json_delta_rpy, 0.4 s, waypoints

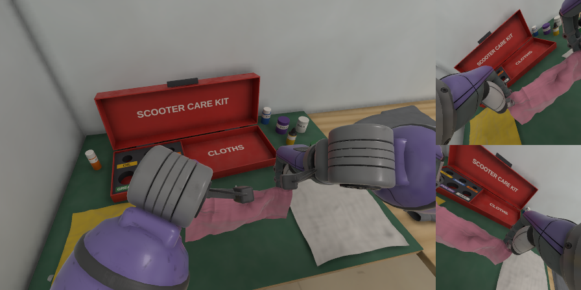R 601 -55 167, 0 0 -100, 97 -26 0, 0, tips 12 49 120, 20 51 124, 4 54 124, -12 49 122. L 639 134 167, 0 0 -100, -97 26 0, 0, tips 17 -39 123, 22 -50 126, 9 -52 125, -13 -47 122. Base. Camera 396 188 550, 67 -30 -68, -40 -92 0

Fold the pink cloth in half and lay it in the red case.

{"right": {"position": {"x": 0.0, "y": -0.1, "z": 0.0}, "thumb": {"thumb_x": 8.2, "thumb_y": 29.9, "thumb_z": -19.3}, "index": {"index_x": -0.7, "index_y": -20.7, "index_z": -11.1}, "middle": {"middle_x": 1.4, "middle_y": -11.7, "middle_z": -5.5}, "ring": {"ring_x": 0.0, "ring_y": 0.6, "ring_z": -0.1}}, "left": {"position": {"x": 0.0, "y": 0.1, "z": 0.1}, "thumb": {"thumb_x": 4.5, "thumb_y": -37.7, "thumb_z": -22.0}, "index": {"index_x": -4.5, "index_y": 28.2, "index_z": -16.1}, "middle": {"middle_x": -3.4, "middle_y": 12.0, "middle_z": -6.6}, "ring": {"ring_x": 0.0, "ring_y": 0.1, "ring_z": 0.0}}, "base": {"forward": 3.3, "left": 0.1, "turn_left": -0.1}}
